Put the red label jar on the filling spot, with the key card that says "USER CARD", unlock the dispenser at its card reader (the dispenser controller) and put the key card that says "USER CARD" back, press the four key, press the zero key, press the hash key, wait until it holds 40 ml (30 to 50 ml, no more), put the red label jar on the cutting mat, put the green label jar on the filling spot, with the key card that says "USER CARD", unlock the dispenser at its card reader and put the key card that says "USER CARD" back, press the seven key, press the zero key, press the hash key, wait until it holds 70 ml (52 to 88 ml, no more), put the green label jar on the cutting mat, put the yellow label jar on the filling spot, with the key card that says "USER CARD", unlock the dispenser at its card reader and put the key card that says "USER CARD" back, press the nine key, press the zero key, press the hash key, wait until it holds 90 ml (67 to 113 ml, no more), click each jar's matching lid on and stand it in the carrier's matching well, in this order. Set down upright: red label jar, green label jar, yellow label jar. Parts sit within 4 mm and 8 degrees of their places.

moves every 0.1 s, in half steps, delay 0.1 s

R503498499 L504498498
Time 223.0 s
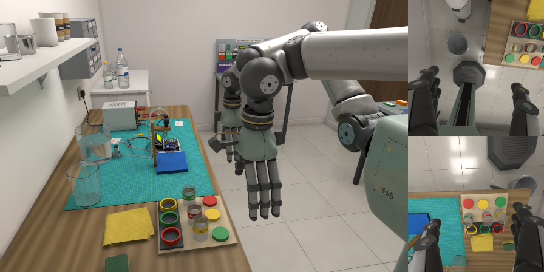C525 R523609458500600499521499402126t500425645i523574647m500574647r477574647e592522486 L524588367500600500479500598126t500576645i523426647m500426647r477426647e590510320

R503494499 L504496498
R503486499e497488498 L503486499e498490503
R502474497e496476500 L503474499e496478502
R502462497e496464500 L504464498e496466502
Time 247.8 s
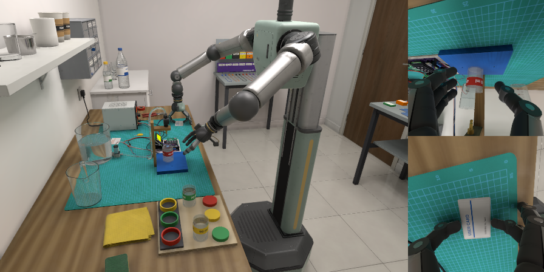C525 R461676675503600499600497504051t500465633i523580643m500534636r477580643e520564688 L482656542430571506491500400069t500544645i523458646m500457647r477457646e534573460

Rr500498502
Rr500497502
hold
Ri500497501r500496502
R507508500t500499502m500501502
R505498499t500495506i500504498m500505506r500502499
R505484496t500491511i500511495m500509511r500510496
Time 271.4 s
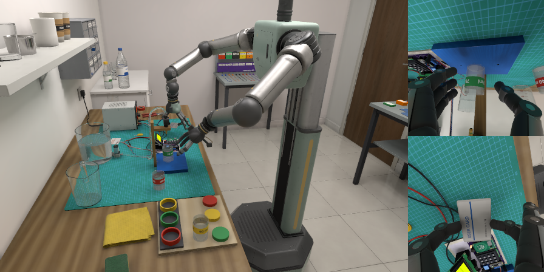C525 R457662628500600500599500485046t500467630i523588641m500530632r477578645e506557675 L476658543430571506491501400069t500544645i523458646m500457646r477458646e537579460

R491512412 L537488496
R493518420 L520496498
R498520436
R499516458
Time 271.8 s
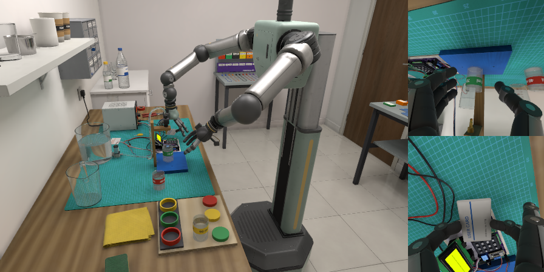C525 R455666611500600500599500485046t500467630i523588641m500530632r477578645e500561662 L483656542430571506491500400069t500544645i523458646m500457646r477458646e536575459

R500510472t500507498m500488496 L502498501
R500504488499500502500
R502500497
hold
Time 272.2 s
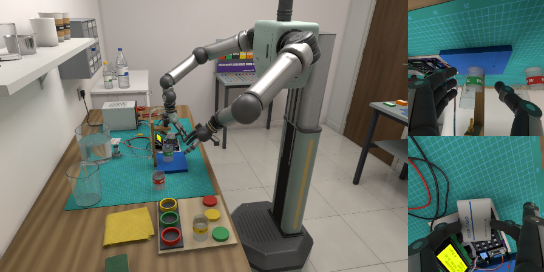C525 R454668606500600500599500484045t500467630i523588641m500530632r477578645e498563656 L483655542430571506491500400069t500544645i523458646m500457646r477458646e536575459

hold
hold
R505494512
R505490528
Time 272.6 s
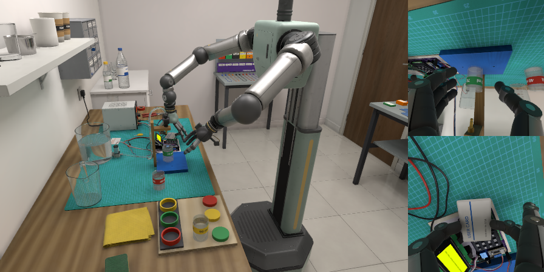C525 R455668607500600500599500485045t500467630i523588641m500530632r477578645e498563658 L483656542430571506491500400069t500544645i523458646m500457646r477458646e536575459

R506484554500498500500
R511484578500496500500
R513492598500494500500
R514502607500490500500
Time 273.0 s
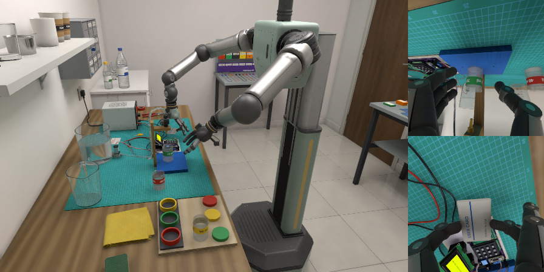C525 R456665619500600500599500487045t500467630i523588641m500530632r477578645e501561666 L483656542430571506491500400069t500544645i523458646m500457646r477458646e536575459

R516506613500490500500
R515506610500490500500
R514506612500490500500e534482550
R516508613500488500500
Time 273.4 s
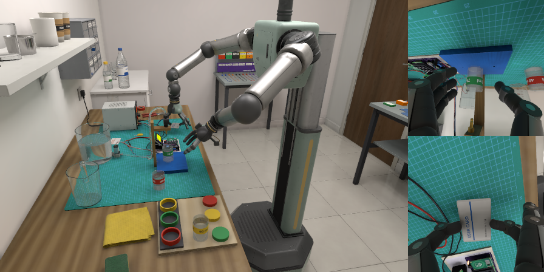C525 R458667647500600500600500495045t500467630i523588641m500530632r477578645e512557683 L483655543430571506491500400069t500544645i523458646m500457646r477458646e536576459

R514506612500488500500
R514506607502490501500
R513508593502492501500
R510512571500494500500
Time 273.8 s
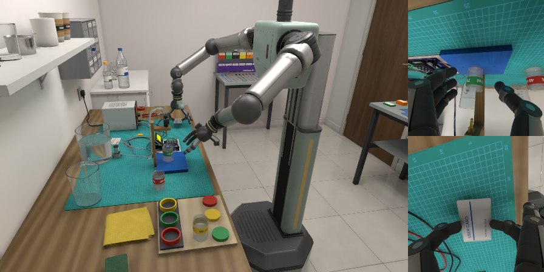C525 R460669668500600500600500502045t500467630i523588641m500530632r477578645e517555689 L483655543430571506491500400069t500544645i523458646m500457646r477458646e536576459

R507524541500496500500
R503536515
R502534501
R503522499t500505498m500491497
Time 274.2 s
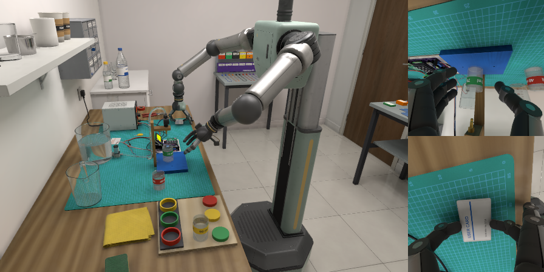C525 R461675675500600499600500505045t500467630i523588641m500530632r477579644e519557690 L483655543430571506491500400069t500544645i523458646m500457646r477458646e536576459

R505516499t500502499m500497499
Rt500500501m500501500
Rt500499501r500497502
Rt500498502m500502500
